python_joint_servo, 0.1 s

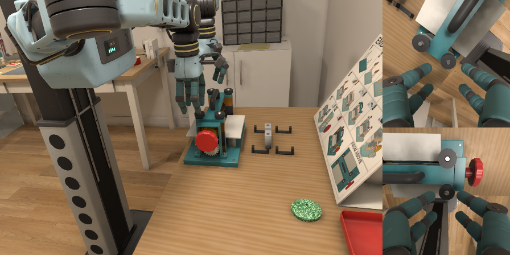R joints 108 38 -107 126 -81 77 -6, 350 -88 961, 0 1 -100, 2 -100 -1, 31, tips 19 -24 131, 19 23 131, -19 23 131, -19 -23 131. L joints 88 42 -87 126 -90 92 -61, 357 100 965, 0 0 -100, -82 -58 0, 43, tips 19 30 132, 19 -29 131, -19 -29 131, -19 29 131. Torso joints 692. Base. Camera 546 -757 1257, -26 85 -46, 96 24 -10
right.servo_j([1.889, 0.664, -1.866, 2.202, -1.422, 1.341, -0.109])
right.gripper.move(0.031)
right.move_thumb(0.019, -0.024, 0.131)
right.move_index(0.019, 0.023, 0.131)
right.move_middle(-0.019, 0.023, 0.131)
right.move_ring(-0.019, -0.023, 0.131)
left.servo_j([1.536, 0.736, -1.517, 2.195, -1.574, 1.610, -1.069])
left.gripper.move(0.043)
left.move_thumb(0.019, 0.030, 0.132)
left.move_index(0.019, -0.029, 0.131)
left.move_middle(-0.019, -0.029, 0.131)
left.move_ring(-0.019, 0.029, 0.131)
torso.move(0.692)
base.move(0.000, 0.000, 0.000)

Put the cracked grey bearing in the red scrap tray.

right.servo_j([1.880, 0.688, -1.768, 2.078, -1.334, 1.335, -0.518])
right.gripper.move(0.015)
right.move_thumb(0.019, -0.015, 0.128)
right.move_index(0.019, 0.009, 0.126)
right.move_middle(-0.019, 0.009, 0.126)
right.move_ring(-0.019, -0.009, 0.126)
left.servo_j([1.600, 0.881, -1.465, 2.227, -1.477, 1.660, -0.904])
left.gripper.move(0.061)
left.move_thumb(0.019, 0.039, 0.131)
left.move_index(0.019, -0.039, 0.131)
left.move_middle(-0.019, -0.039, 0.131)
left.move_ring(-0.019, 0.039, 0.131)
